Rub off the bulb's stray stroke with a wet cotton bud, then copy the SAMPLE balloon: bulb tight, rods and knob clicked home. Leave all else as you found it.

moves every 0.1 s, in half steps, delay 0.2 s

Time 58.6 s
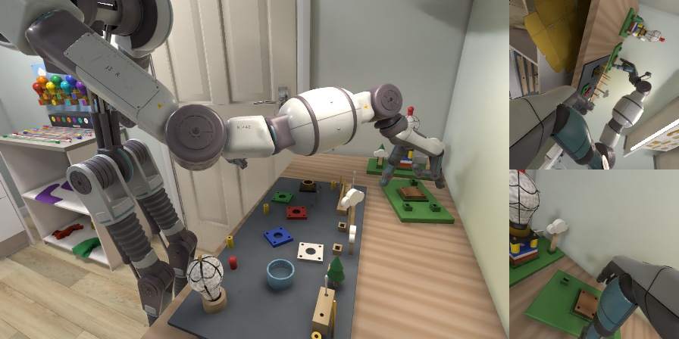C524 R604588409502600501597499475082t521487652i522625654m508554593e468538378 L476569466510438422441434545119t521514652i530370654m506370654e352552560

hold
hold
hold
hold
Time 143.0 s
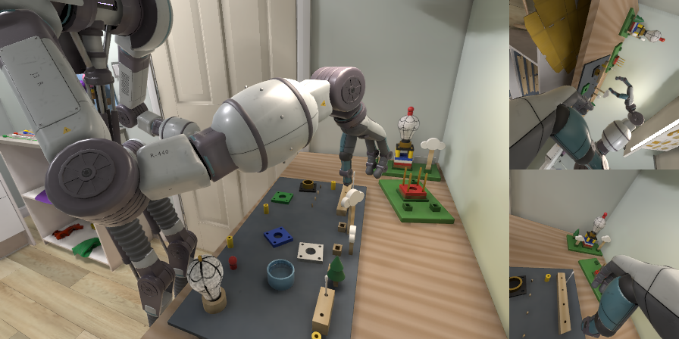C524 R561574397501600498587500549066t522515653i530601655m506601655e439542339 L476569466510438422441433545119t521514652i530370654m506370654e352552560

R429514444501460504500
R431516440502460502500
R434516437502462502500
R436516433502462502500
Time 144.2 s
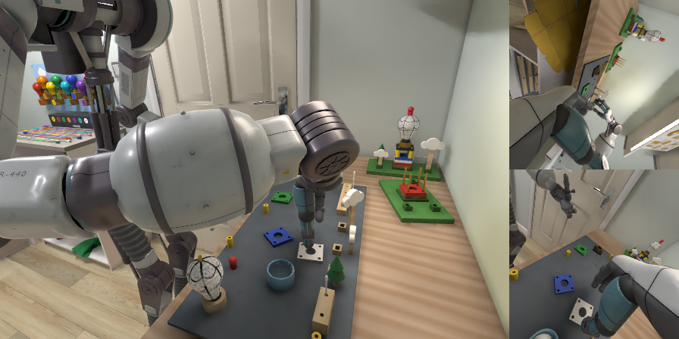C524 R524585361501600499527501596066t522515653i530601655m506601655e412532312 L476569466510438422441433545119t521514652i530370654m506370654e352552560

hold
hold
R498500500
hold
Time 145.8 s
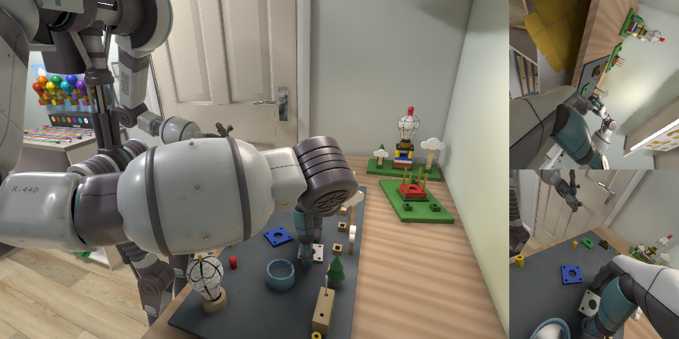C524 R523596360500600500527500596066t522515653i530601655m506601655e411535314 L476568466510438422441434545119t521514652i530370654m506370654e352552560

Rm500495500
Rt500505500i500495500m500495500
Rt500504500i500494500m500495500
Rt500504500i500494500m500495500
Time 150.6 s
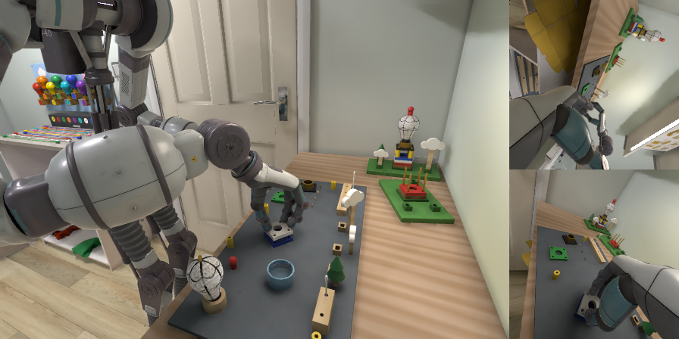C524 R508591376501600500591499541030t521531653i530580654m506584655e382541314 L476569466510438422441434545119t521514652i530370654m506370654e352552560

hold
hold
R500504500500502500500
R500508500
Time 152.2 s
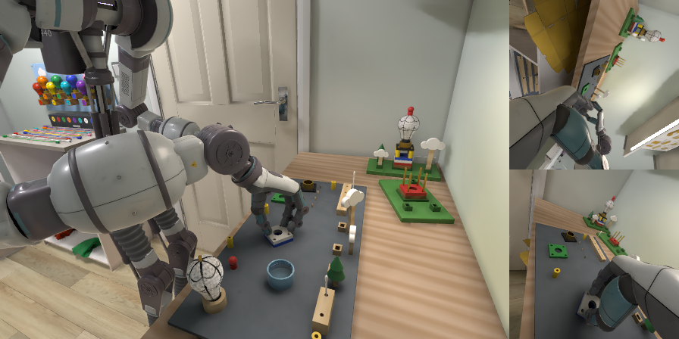C524 R508593376501600500592499539030t521531653i530580654m506584655e382543315 L476569466510438422441434545119t521514652i530370654m506370654e352552560

Rt501495500i500511500m500508500
Rt501487500i500518500m500512500
Rt500484501i500518501m500513501
Rt500486500i500510500m500508500
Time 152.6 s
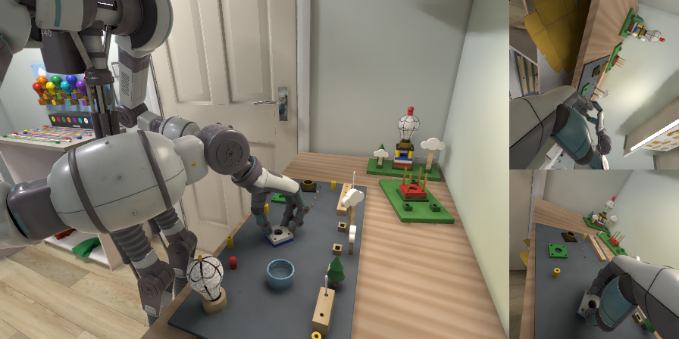C524 R508593376501600500592499539036t521530653i530585654m506589654e382543315 L476569466510438422441434545119t521514652i530370654m506370654e352552560

Rt500495500
hold
Rt500501500
Rt500501500
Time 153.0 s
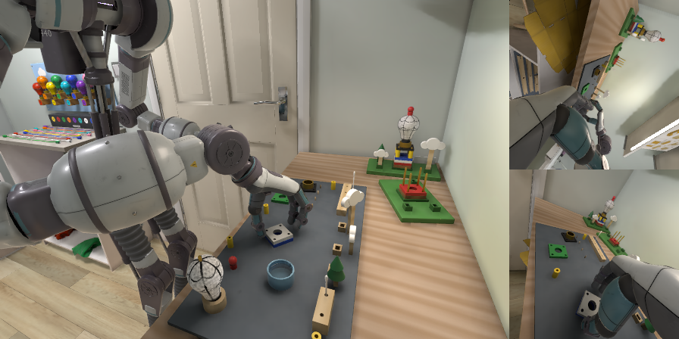C524 R508593376501600500592499539063t521515653i530599654m506599654e382543315 L476569466510438422441434545119t521514652i530370654m506370654e352552560

hold
hold
hold
hold
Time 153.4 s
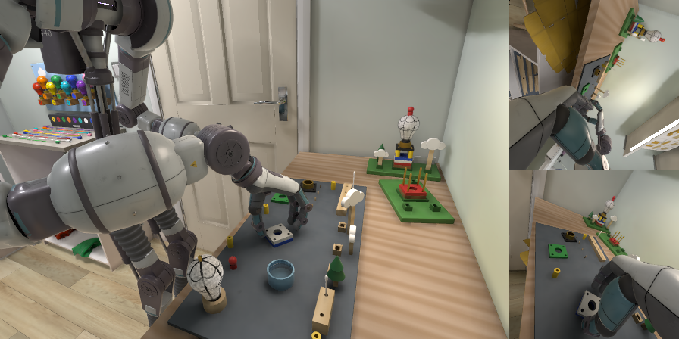C524 R508593376501600500592499539062t521516653i530599654m506599654e382543315 L476569466510438422441434545119t521514652i530370654m506370654e352552560

hold
R500506500
R500514498500498500500
R498516498
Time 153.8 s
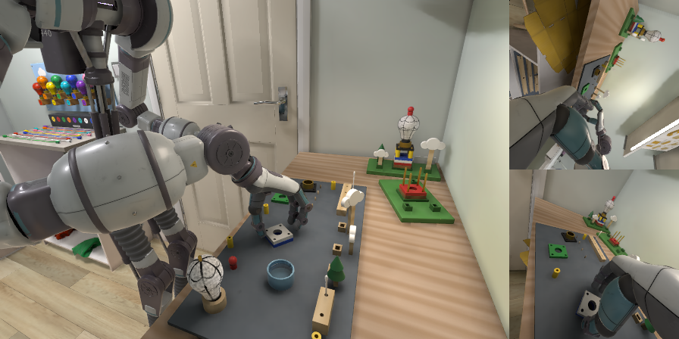C524 R508593376501600500592499539062t521516653i530599654m506599654e382543315 L476569466510438422441434545119t521514652i530370654m506370654e352552560

R498514498500498500500
hold
R500504500
hold
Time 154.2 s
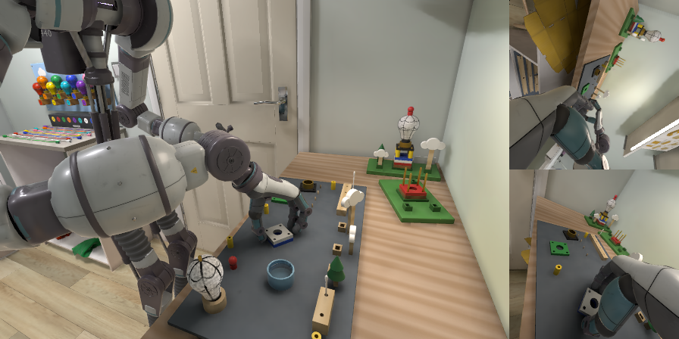C524 R508596376501600500592499540062t521516653i530599654m506599654e381543316 L476569466510438422441434545119t521514652i530370654m506370654e352552560

hold
Rt500504500i500497500m500497500
Rt500505500i500495500m500495500
Rt500505500m500495500
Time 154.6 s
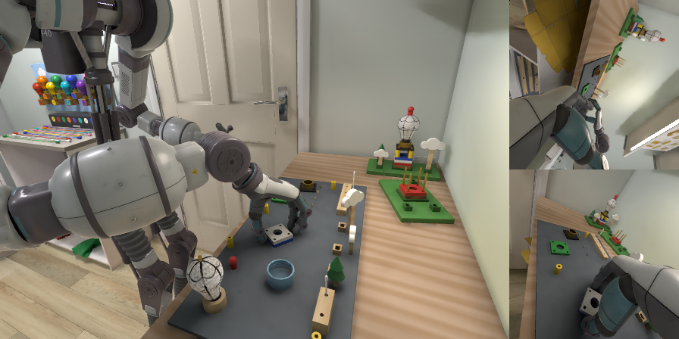C524 R508597376501600500592499540062t521516653i530599654m506599654e381543316 L476569466510438422441434545119t521514652i530370654m506370654e352552560

Rt500504500i500495500m500495500
Rt500504500i500496500m500495500
Ri500496500m500495500
Rt500499500i500496500m500501500
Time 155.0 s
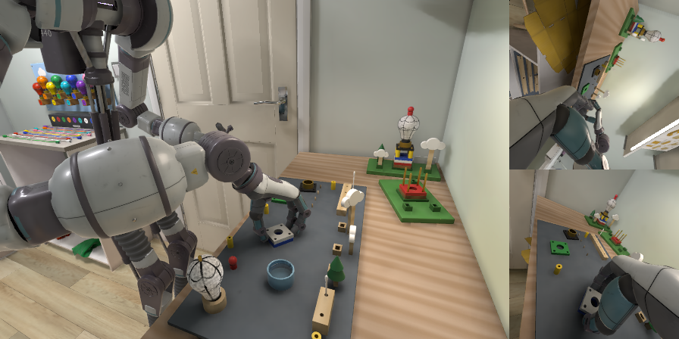C524 R508597376501600500592499540051t522522653i530593654m506593654e381543316 L476569466510438422441434545119t521514652i530370654m506370654e352552560

Rt500503500i500499500m500500499
Rt500507499i500498499m500499499
Rt501511498i500496499m500497499
Rt501509499
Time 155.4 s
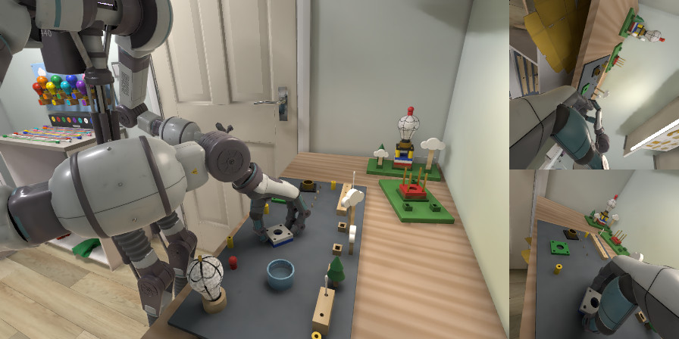C524 R508596376501600500592499540050t521521653i530591655m506592654e381543316 L476569466510438422441434545119t521514652i530370654m506370654e352552560

Rt500509499i500494500m500496500
Rt500508499
hold
Rm500496499
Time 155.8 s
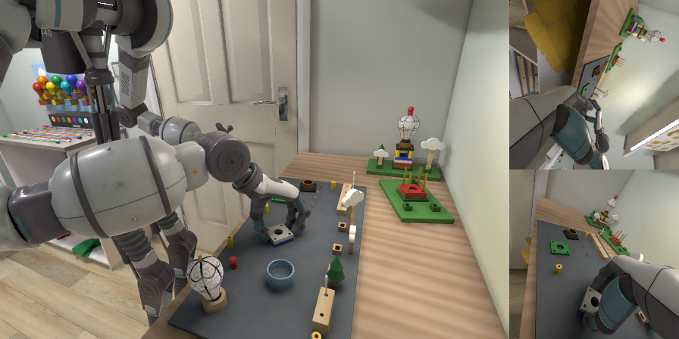C524 R508596376501600500592499540048t522523653i530591655m506592654e381543316 L476569466510438422441434545119t521514652i530370654m506370654e352552560

R500488500
R504466501
R521446507500502500500
R546438516500508500500
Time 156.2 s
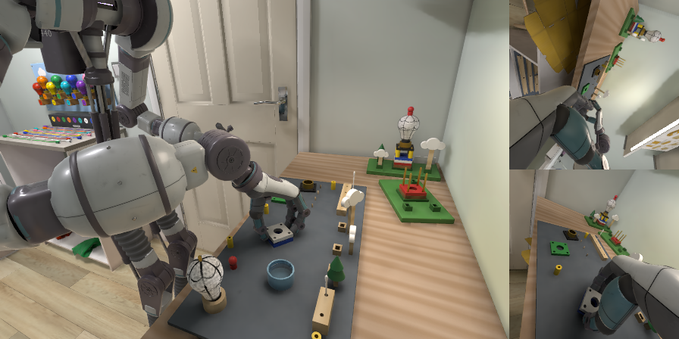C524 R508595376501600500592499540047t522523653i530591655m506592654e381543316 L476569466510438422441433545119t521514652i530370654m506370654e352552560

R567438525500512500500
R583440531500514500500
R588442532498514500500
R590442533498516500500
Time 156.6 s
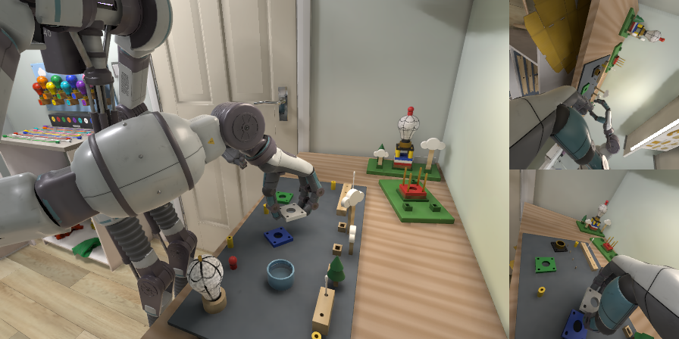C524 R518582380501600500594499535047t522523653i530591655m506592654e391544318 L476568466510438422441434545119t521514652i530370654m506370654e352552560

R592448535500516500500
R594456535500516500500
R598470536498518500500
R602484536498518498500
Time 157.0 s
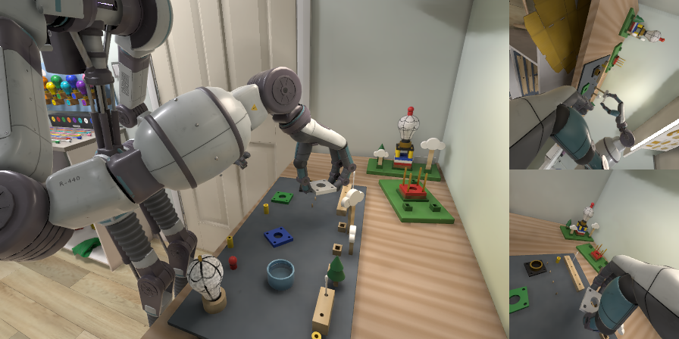C524 R537571387500600500597500524047t522523653i530591655m506592654e412548327 L476568466510438422441434546119t521514652i530370654m506370654e352553560

R604496538500518498500
R604500538500518498500
R606500539498518498500
R606500539498520498500
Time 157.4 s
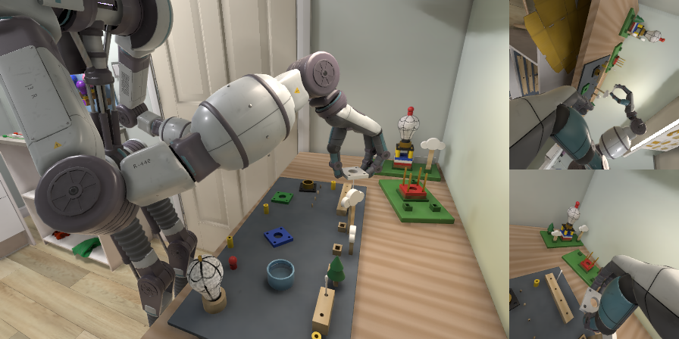C524 R558568394500600500599500511047t522523653i530591655m506592654e432548340 L476569466510438422441434546119t521514652i530370654m506370654e352552560

R606498539498520498500
R604500536498518498500
R604500536499518496500
R604500536499518496500
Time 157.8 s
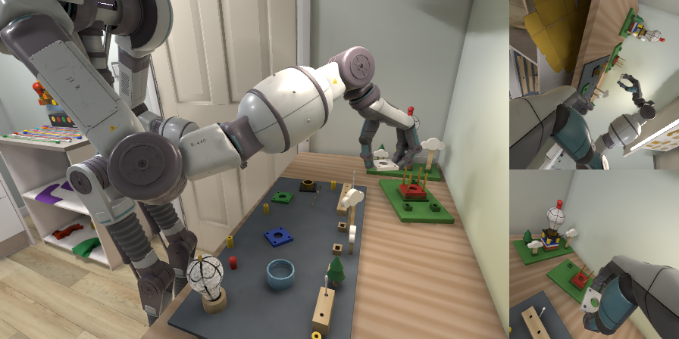C524 R580568402499600500600501497047t522523653i530591655m506592654e451545356 L476569466510438422441434546119t521514652i530370654m506370654e352553560

R594506533498516498500
R577518527498514498500e553462556
R548532517500510498500
R522536505
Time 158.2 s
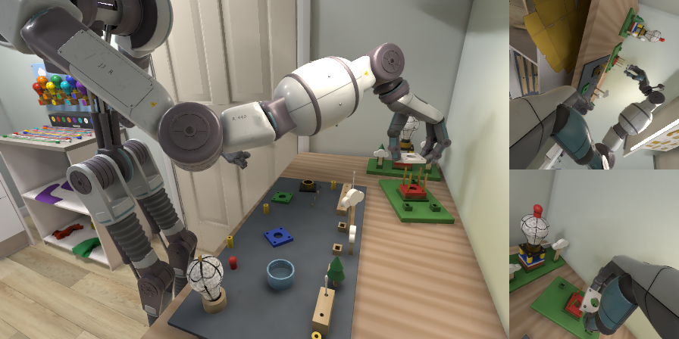C524 R601568409499600500599501485047t522523653i530591655m506592654e467536372 L476568466510438422441434546119t521514652i530370654m506370654e352553560

R506528499
R498516498
hold
R500502500
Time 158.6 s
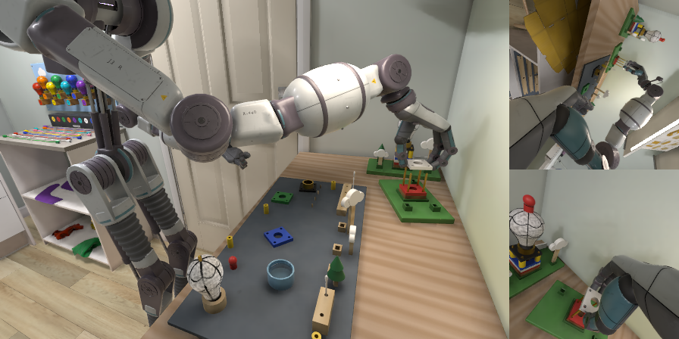C524 R605574411500600500598500482047t522523653i530591655m506592654e472534377 L476569466510438422441434545119t521514652i530370654m506370654e352552560

hold
hold
hold
hold
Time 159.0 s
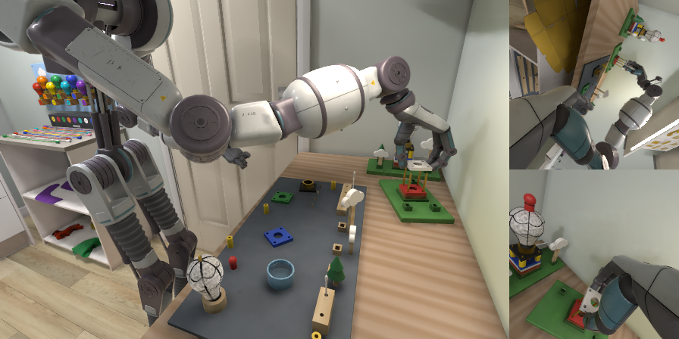C524 R605574411500600500598500482047t522523653i530591655m506592654e471534377 L476569466510438422441434545119t521514652i530370654m506370654e352552560

R500504500498500498500
R498508500499502496500
R498512500
R500510500
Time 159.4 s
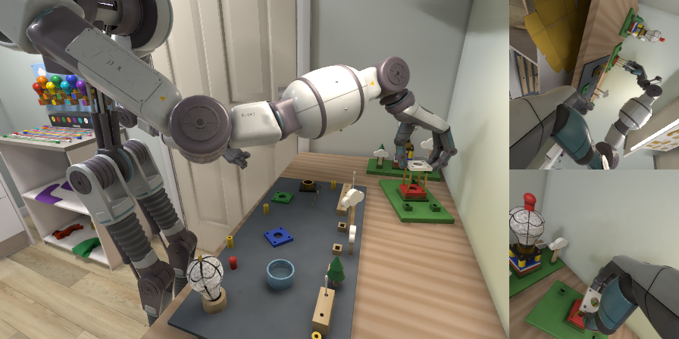C524 R605575411501600499598499482047t522523653i530591655m506592654e471534377 L476568466510438422441434545119t521514652i530370654m506370654e352552560

R500508500
R500510500
R500512500
R500510500
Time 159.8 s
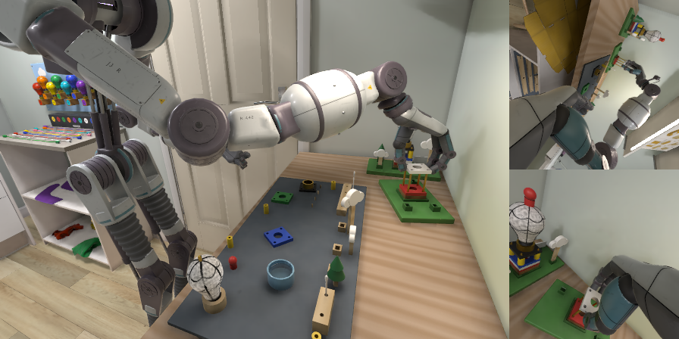C524 R605577410502600499598498481047t522523653i530591655m506592654e470536378 L476568466510438422441434545119t521514652i530370654m506370654e352552560

R500510500
R500510500
hold
hold
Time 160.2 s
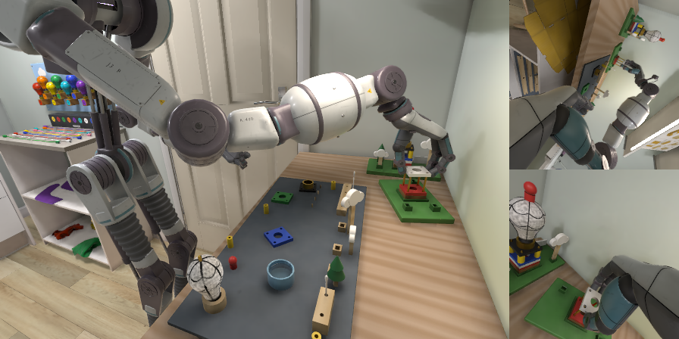C524 R605579410502600499598498481047t522523653i530591655m506592654e470536378 L476569466510438422441434545119t521514652i530370654m506370654e352552560

hold
R500516500
R500534500
R500546500
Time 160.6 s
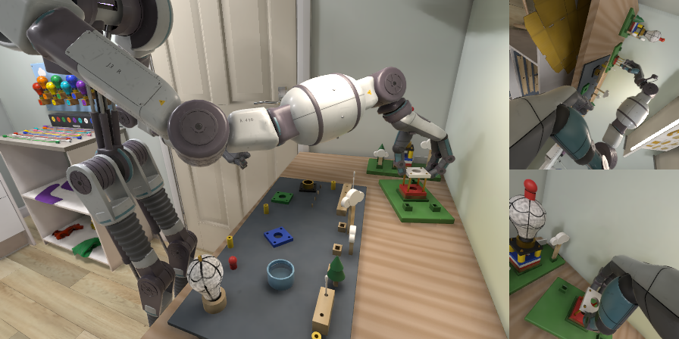C524 R605579411502600499598498481047t522523653i530591655m506592654e469536378 L476568466510438422441434545119t521514652i530370654m506370654e352552560

R500540498
R500532500500500498500
R500526500
R500516500
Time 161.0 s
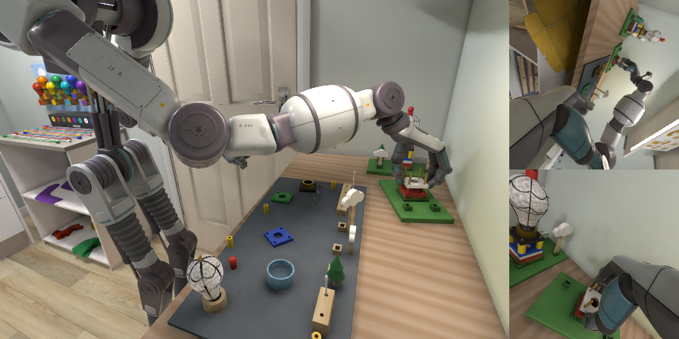C524 R605588410502600499598498481047t522523653i530591655m506592654e469538380 L476569466510438422441434545119t521514652i530370654m506370654e352552560

hold
hold
hold
Rt500504500i500497500m500498500
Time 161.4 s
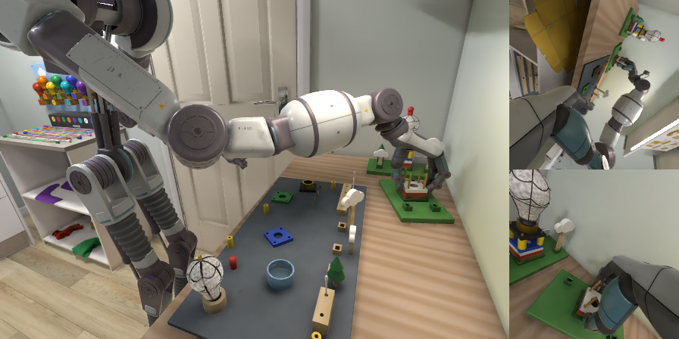C524 R605590411503600499598497481047t522523653i530591655m506592654e468539380 L476568466510438422441434545119t521514652i530370654m506370654e352552560

Rt500499500i500499500m500499500
R500500500i500501500m500501500
hold
Rt500499500i500502500m500502500
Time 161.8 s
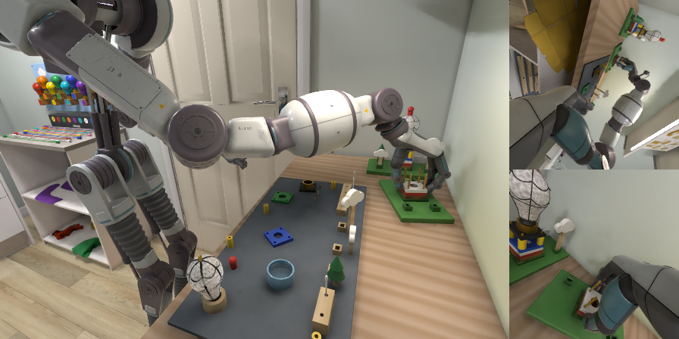C524 R605590411503600499598497481049t521521653i530591655m506592655e468539380 L476569466510438422441434545119t521514652i530370654m506370654e352552560

Rm500502500
Rt500495500i500505500m500505500
Rt500493500i500509500m500508500
Rt500495500i500507500
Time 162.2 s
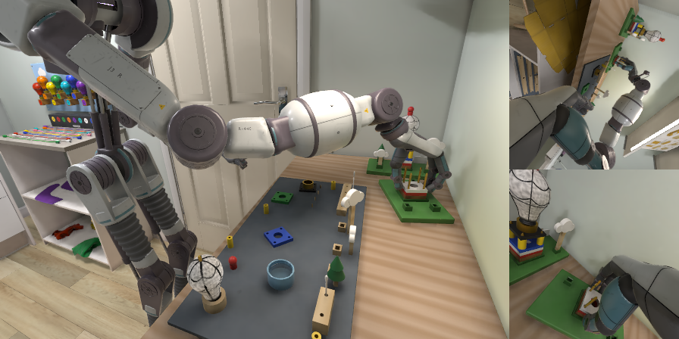C524 R605591411503600499598497481053t521520653i530593655m506594655e468539380 L476569466510438422441434545119t521514652i530370654m506370654e352552560

hold
hold
hold
hold
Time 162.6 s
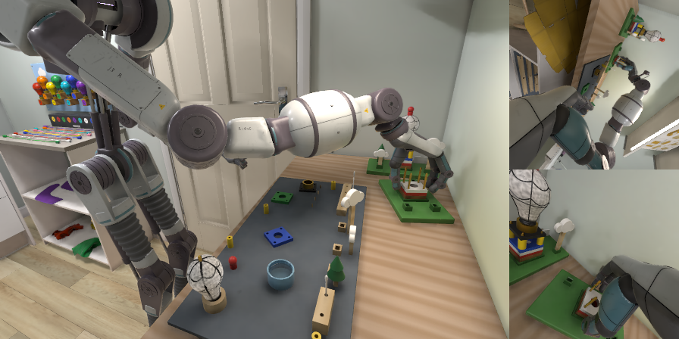C524 R605591411503600499598497481065t521515653i530601655m506601655e468539380 L476569466510438422441434545119t521514652i530370654m506370654e352552560

hold
hold
hold
hold
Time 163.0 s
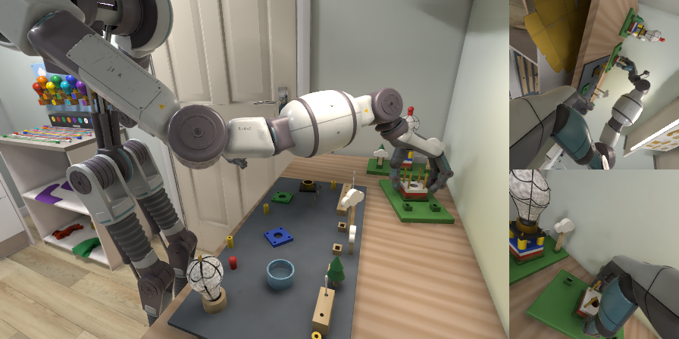C524 R605591411503600499598497481065t521515653i530601655m506602655e468539380 L476569466510438422441434545119t521514652i530370654m506370654e352552560

hold
R500486500
R500462500
R496434497
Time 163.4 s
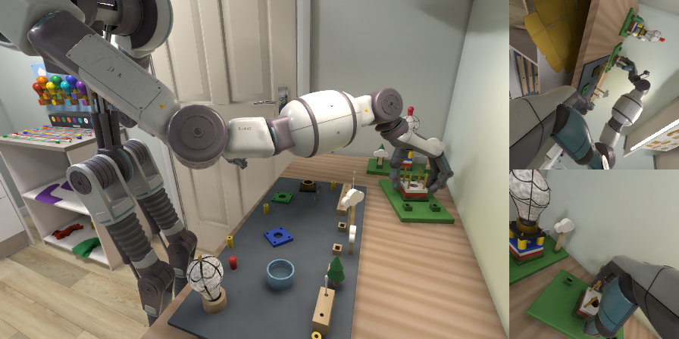C524 R605590411503600499598497481065t521515653i530601655m506602655e468539380 L476569466510438422441434545119t521514652i530370654m506370654e352552560

R489416494500496500500e504484470
R465422487500490502500
R431442474500482502500
R402478464502476502500
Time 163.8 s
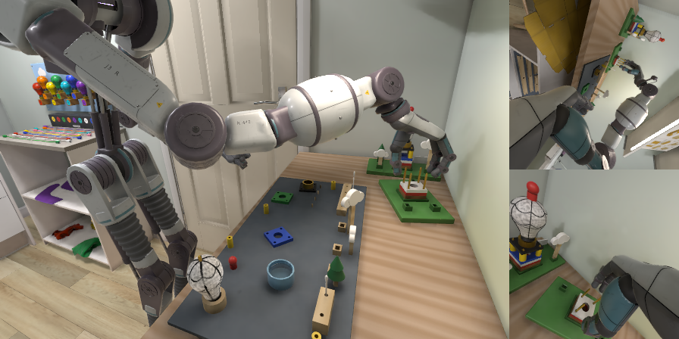C524 R604576410503600499598497483066t521515653i530601655m506602655e468537377 L476568466510438422441434546119t521514652i530370654m506370654e352552560

R393496459502474502500
R393504459499472504500
R392514461499472504500e417524414
R392518463501472504500
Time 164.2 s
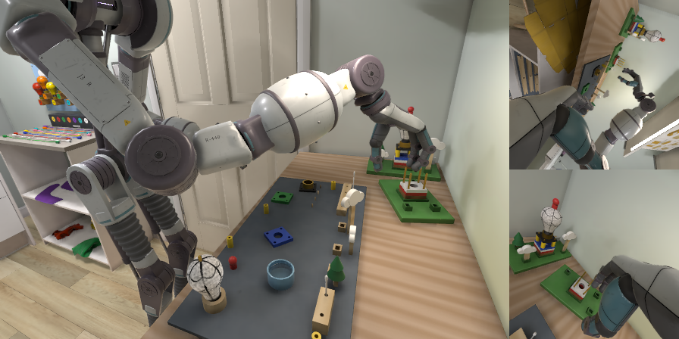C524 R584571403503600499600497499066t521515653i530601655m506602655e456544362 L476569466510438422441433545119t521514652i530370654m506370654e352552560

R390520461501472504500
R393516459501472504500
R390518461501474504500
R392520461501474504500
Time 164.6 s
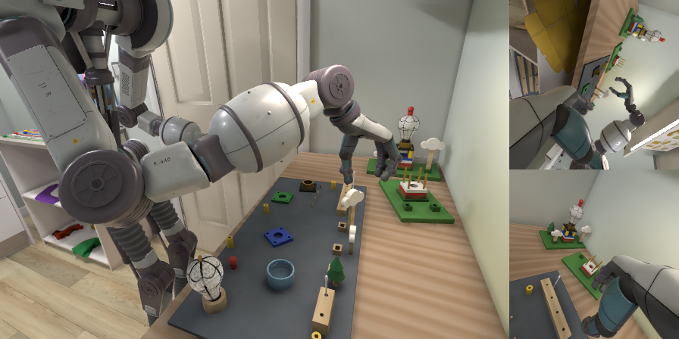C524 R562574395502600499598498519066t521515653i530601655m506602655e438548345 L476568466510438422441434545119t521514652i530370654m506370654e352552560

R390520461502476502500
R392518461502482502500
R390518461501488504500
R392518461502492502500
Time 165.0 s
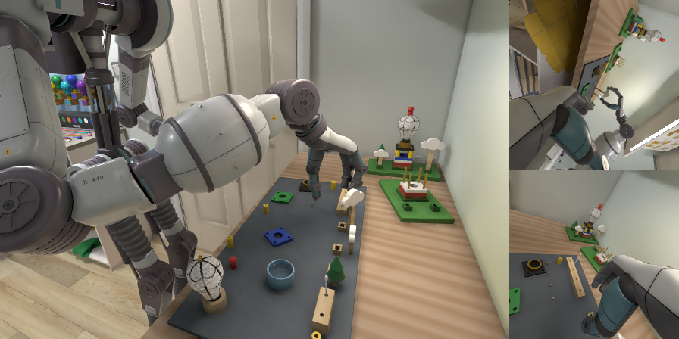C524 R540578387502600499593499536066t521515653i530601655m506602655e418548330 L476569466510438422441433545119t521514652i530370654m506370654e352552560

R393518459
R400524464
R419530471
R446538483
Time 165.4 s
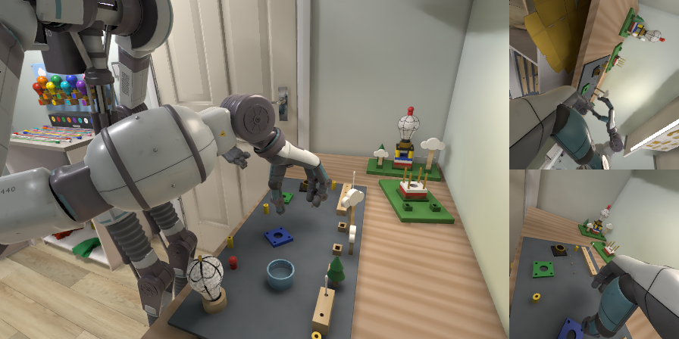C524 R517581380501600500592499540066t521515653i530601655m506602655e396544318 L476569466510438422441433545119t521514652i530370654m506370654e352552560

R477538491
R494530497
R500516500
hold
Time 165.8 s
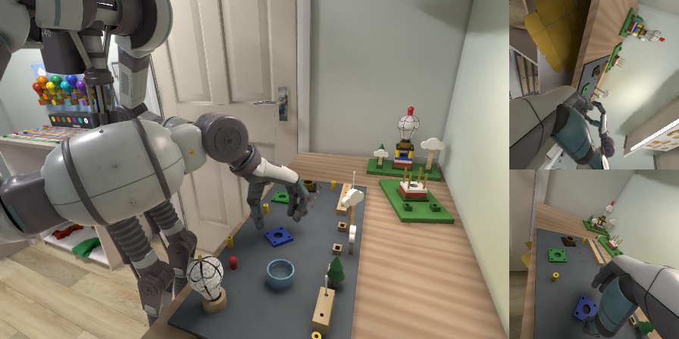C524 R508588376501600500592499540066t521515653i530601655m506602655e383541314 L476568466510438422441434545119t521514652i530370654m506370654e352552560

hold
hold
hold
R502516498500500502500
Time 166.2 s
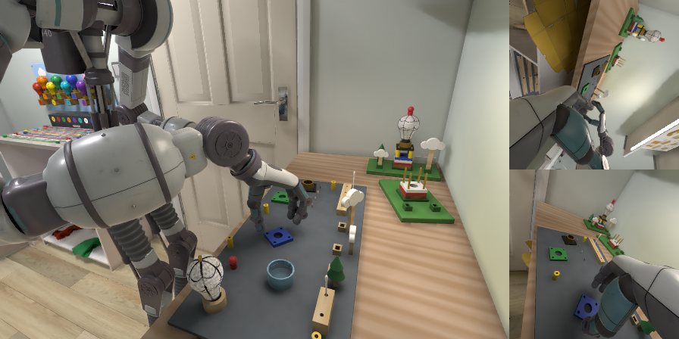C524 R508589376501600500592499540066t521515653i530601655m506602655e382541314 L476568466510438422441434545119t521514652i530370654m506370654e352552560

R502530498
R502534498
R500526500
R498516500
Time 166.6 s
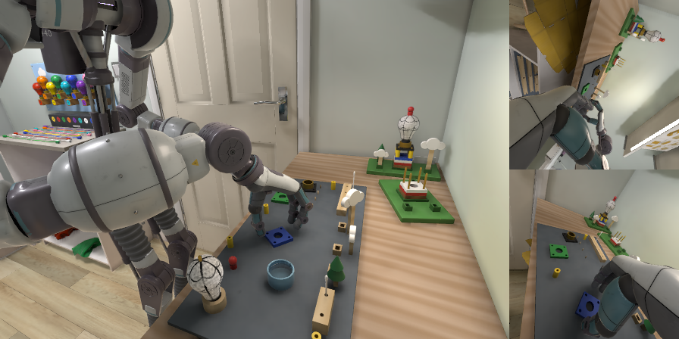C524 R508593376500600500592500540066t521515653i530601655m506602655e383542315 L476569466510438422441433545119t521514652i530370654m506370654e352552560

hold
hold
hold
Rt500504500i500498500m500498500
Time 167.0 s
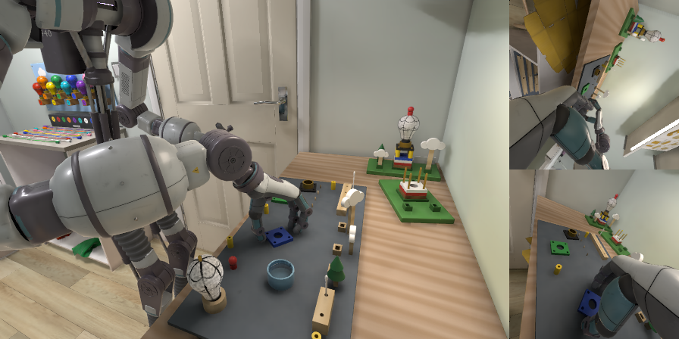C524 R508596376500600500592500540066t521515653i530601655m506602655e382543316 L476568466510438422441434545119t521514652i530370654m506370654e352552560

Rt500507500i500495500m500495500
Rm500495500
Rt500505500i500495500m500495500
Rt500503500i500494500m500495500
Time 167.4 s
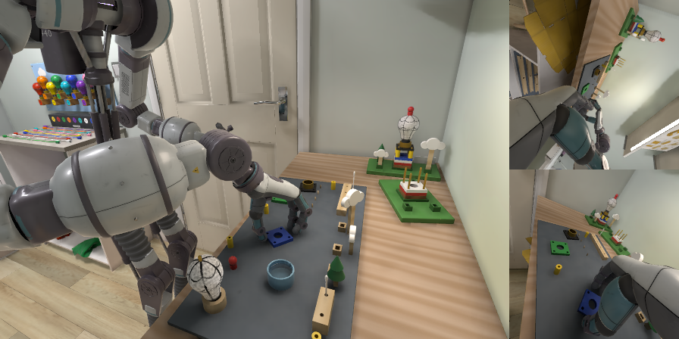C524 R508596376500600500592500540058t521519653i530598655m506598655e382543316 L476569466510438422441434545119t521514652i530370654m506370654e352552560

Rt500503500i500494500m500495500
Rt500503500i500494500m500495500
Rt500503500i500493500m500495500
Rt500504500i500493500m500495500
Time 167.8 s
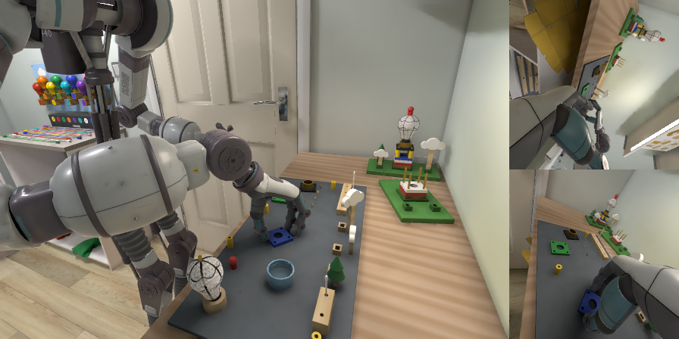C524 R508596376500600500592500540047t521524653i530591655m506592655e382543316 L476569466510438422441434545119t521514652i530370654m506370654e352552560

Rt500499500i500499500m500495500
Rm500494500
Rt500501500i500498499m500499500
Rt500507499i500493499m500499499
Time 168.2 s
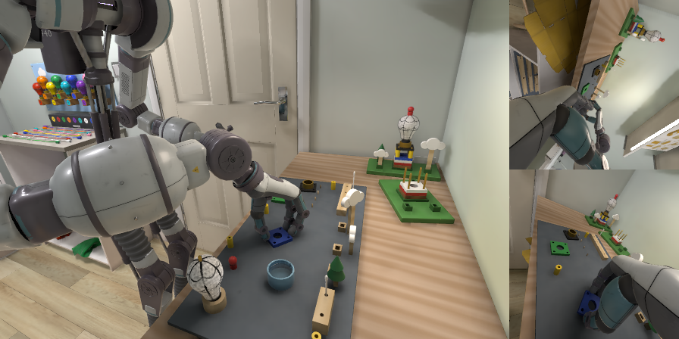C524 R508596376500600500592500540041t521525653i530586655m506586655e382543316 L476569466510438422441434545119t521514652i530370654m506370654e352552560

hold
Rt500507499i500495499m500499499
Rt501505500i500496499m500498500
Rt501505500i500496499
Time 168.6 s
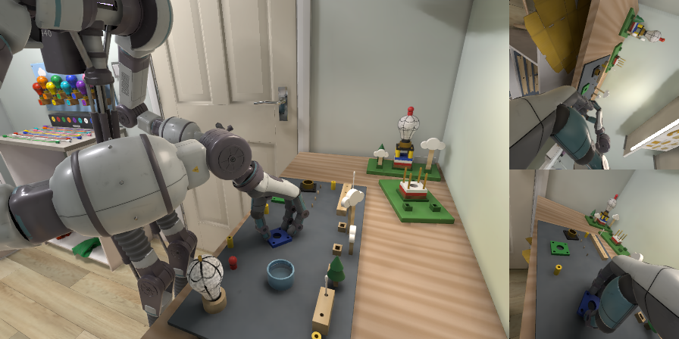C524 R508596376500600500592500540034t521529653i530582654m506585654e382543315 L476569466510438422441434545119t521514652i530370654m506370654e352552560

Rt501506499i500496499m500498500
Rt501506499
R502502500t501507498i499495499m500498499
R502496500t501508498
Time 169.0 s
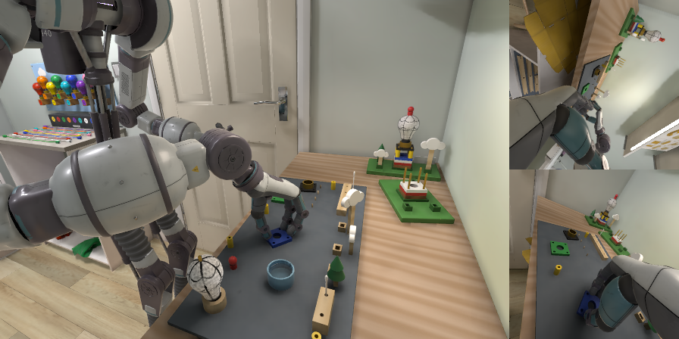C524 R508596376500600500592500540031t521530653i530580654m506584654e382543315 L476569466510438422441434545119t521514652i530370654m506370654e352552560

R500490500t501509498i500494499m500497499
R500486500t501510498
R500488500
R500492500t501511498i500493498
